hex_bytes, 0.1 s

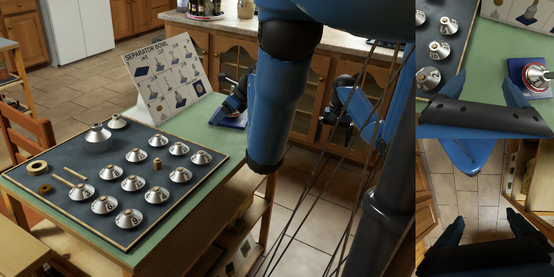R 486 701 1135, 0 100 -2, -93 1 37, 94. L 61 596 1116, -48 83 28, 50 0 86, 81. Base. Camera 1579, 1 53 85, 100 -2 0

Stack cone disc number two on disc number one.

8008008008008008000007E76DE81D83B80A7AF221800800800
